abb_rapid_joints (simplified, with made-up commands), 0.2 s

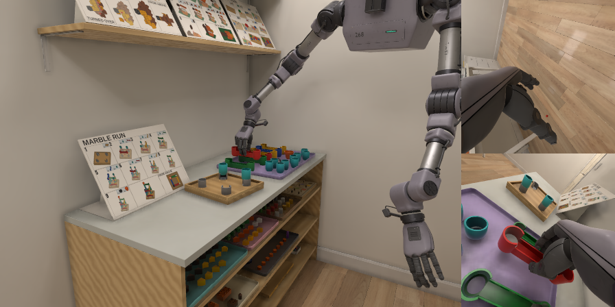R joints -31 53 69 121 -30 -86, 199 -586 819, 0 -1 -100, 94 33 0, 22, tips 15 28 124, 22 65 125, 5 65 126, -11 40 61, -27 38 55. L joints 8 9 38 148 37 -152, 322 352 661, -40 37 -84, -91 -28 31, 96, tips 15 12 123, 26 -105 124, 5 -106 125, -16 -106 122, -40 -102 103. Torso joints 636. Base. Camera 1304 647 1224, -61 -75 -24, -78 63 0
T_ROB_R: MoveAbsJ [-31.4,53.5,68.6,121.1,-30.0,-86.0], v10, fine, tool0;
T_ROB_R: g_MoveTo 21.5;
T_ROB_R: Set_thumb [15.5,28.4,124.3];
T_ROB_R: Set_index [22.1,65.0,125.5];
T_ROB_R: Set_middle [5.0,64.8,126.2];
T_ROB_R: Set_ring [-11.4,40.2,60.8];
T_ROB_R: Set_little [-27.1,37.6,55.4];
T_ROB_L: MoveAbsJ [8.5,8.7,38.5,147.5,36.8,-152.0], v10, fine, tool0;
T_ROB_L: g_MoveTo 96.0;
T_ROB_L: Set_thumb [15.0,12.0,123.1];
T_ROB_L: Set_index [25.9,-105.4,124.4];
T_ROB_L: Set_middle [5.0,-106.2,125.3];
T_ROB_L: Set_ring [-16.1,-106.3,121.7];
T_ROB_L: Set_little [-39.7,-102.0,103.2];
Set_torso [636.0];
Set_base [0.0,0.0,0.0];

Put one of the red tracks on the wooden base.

T_ROB_R: MoveAbsJ [-36.9,58.0,82.0,110.8,-22.2,-68.0], v300, fine, tool0;
T_ROB_R: g_MoveTo 6.6;
T_ROB_R: Set_thumb [17.1,48.6,117.7];
T_ROB_R: Set_index [21.1,54.2,122.5];
T_ROB_R: Set_middle [5.0,53.0,121.9];
T_ROB_R: Set_ring [-11.4,40.7,58.5];
T_ROB_R: Set_little [-27.1,37.7,54.1];
T_ROB_L: MoveAbsJ [8.4,8.7,38.8,147.6,36.9,-152.1], v10, fine, tool0;
Set_base [0.2,0.0,0.0];
